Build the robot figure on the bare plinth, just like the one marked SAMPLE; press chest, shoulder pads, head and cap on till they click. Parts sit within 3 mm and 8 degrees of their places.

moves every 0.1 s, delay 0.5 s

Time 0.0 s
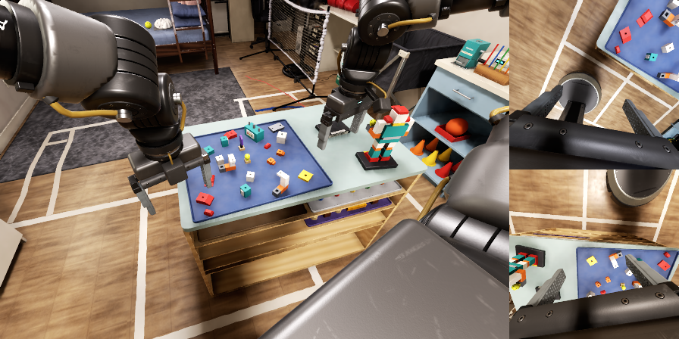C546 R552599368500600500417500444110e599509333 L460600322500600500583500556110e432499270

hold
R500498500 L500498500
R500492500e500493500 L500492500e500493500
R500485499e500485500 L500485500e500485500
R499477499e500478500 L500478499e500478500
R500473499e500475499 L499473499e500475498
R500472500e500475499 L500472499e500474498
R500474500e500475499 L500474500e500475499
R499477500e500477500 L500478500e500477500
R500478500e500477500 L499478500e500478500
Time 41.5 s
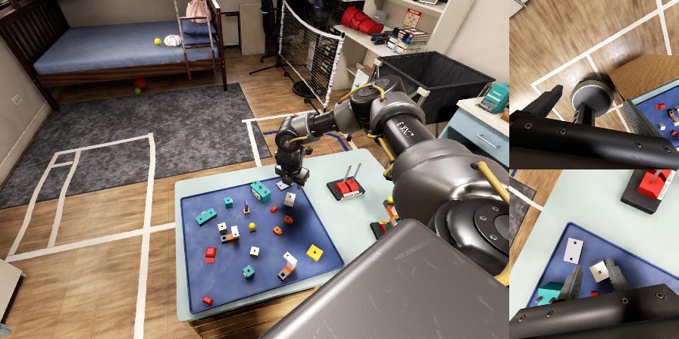C546 R528675394516594529587500451043e560570360 L383626255501600500547499588110e351530210

R435499489500477501500
R444512491500478501500e460509492
R459525493500481500500e468515491
R475531496501485500500
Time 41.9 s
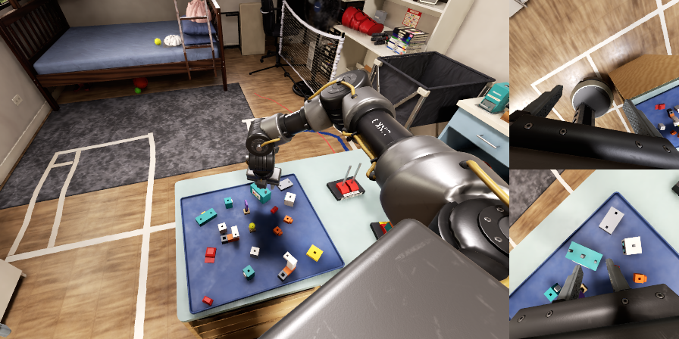C546 R498671389505594533599500487043e543568361 L383626255501600500547499589110e351529210

R490527498500489501500
R498516500500494501500
hold
hold
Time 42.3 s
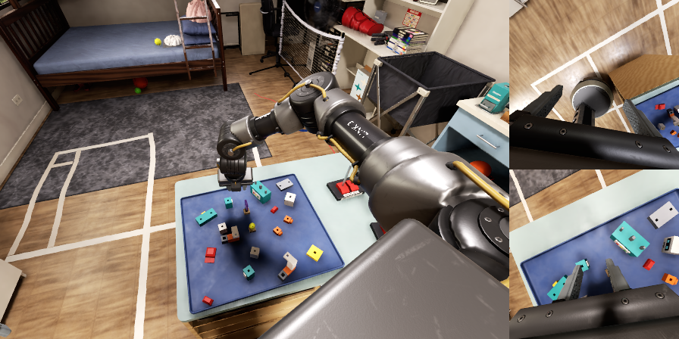C546 R477674386496594533599500514043e527571358 L383626255501600500547499588110e351530210

R501500500
hold
hold
hold
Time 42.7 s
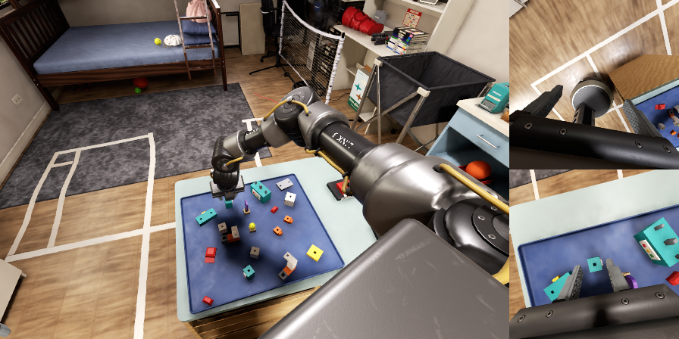C546 R472683385491594533596500527043e524576357 L383626255500600500547499588110e351529210

R501500500
hold
hold
hold
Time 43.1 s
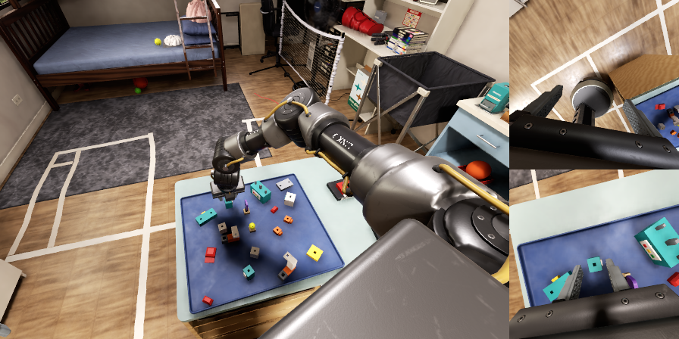C546 R472683385491594533596500527043e525576357 L383626255501600500547499589110e351529210

R500508500
R500516500
R500520500
R500518500
R500514500
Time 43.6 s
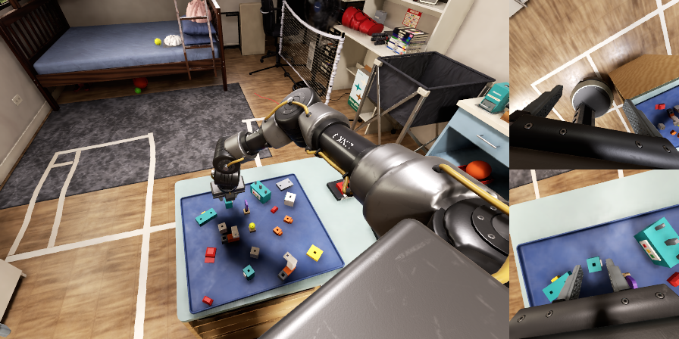C546 R473683385491594533596500527043e525576357 L383626255501600500547499589110e351529210

R501509500501500500460
R501503500501500500460
R500501499500500500460
R500500500500500500471
